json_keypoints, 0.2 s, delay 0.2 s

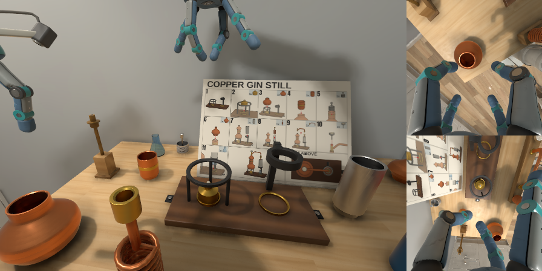R 500 -99 331, -1 0 -100, -51 86 0, 13, tips 0 -13 123, 95 0 110, 0 13 123, -96 0 109. L 427 210 246, 0 -1 -100, -16 -99 1, 74, tips 0 45 124, 43 0 124, 0 -43 125, -43 0 124. Base. Head -12 24. Camera 167 -19 321, 89 -19 -41, -21 -98 0
{"right": {"points": [500.9, -98.9, 451.1, 508.4, -113.1, 331.0, 491.9, -85.0, 331.1], "thumb": [0.0, -13.0, 123.1], "index": [94.5, 0.0, 110.1], "middle": [0.0, 13.0, 123.2], "ring": [-96.0, 0.0, 108.6]}, "left": {"points": [426.7, 210.5, 365.6, 419.1, 163.4, 245.9, 434.0, 256.2, 245.4], "thumb": [0.0, 44.6, 124.3], "index": [43.1, 0.0, 124.3], "middle": [0.0, -42.8, 124.6], "ring": [-43.0, 0.0, 124.3]}, "base": [0.0, 0.0, 0.000], "head": [-0.209, 0.420]}

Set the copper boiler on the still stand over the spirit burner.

{"right": {"points": [500.9, -98.8, 451.0, 508.3, -113.0, 331.0, 491.9, -85.1, 331.0], "thumb": [0.0, -13.2, 123.4], "index": [96.5, 0.0, 108.2], "middle": [0.0, 13.2, 123.3], "ring": [-95.9, 0.0, 108.7]}, "left": {"points": [438.6, 223.7, 288.8, 430.4, 171.4, 169.1, 447.0, 274.6, 168.5], "thumb": [0.0, 48.5, 123.1], "index": [49.3, 0.0, 122.9], "middle": [0.0, -49.2, 123.5], "ring": [-49.3, 0.0, 122.9]}, "base": [-0.1, 0.0, 0.000]}
